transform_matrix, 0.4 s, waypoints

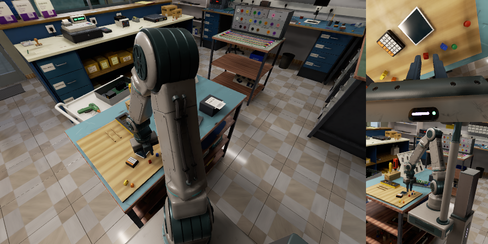R 400 -79 73, 0 -1 -100, -28 -96 1, 23. Base. Camera -18 94 704, 51 -49 -70, -69 -72 0
matrix: 0.961 -0.278 0.003 0.400 -0.278 -0.961 -0.011 -0.079 0.006 0.010 -1.000 0.073; gripper: 0.023
base: 0.000 0.000 0.000

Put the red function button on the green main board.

matrix: 0.960 -0.280 0.000 0.390 -0.280 -0.960 -0.001 -0.072 0.001 0.001 -1.000 0.030
